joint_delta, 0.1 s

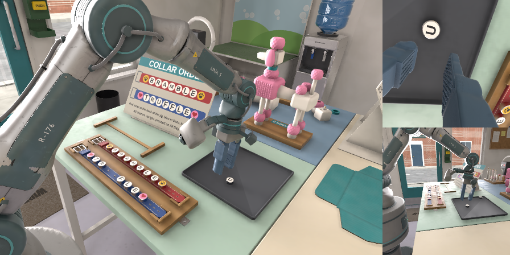R joints 11 35 90 -1 64 -96, 579 -114 873, -16 1 -99, -98 9 16, 36. Torso joints 67. Base. Camera 44 -446 1370, 66 56 -50, 66 -75 4

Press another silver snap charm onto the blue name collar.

R515510478496511477492 B500500500
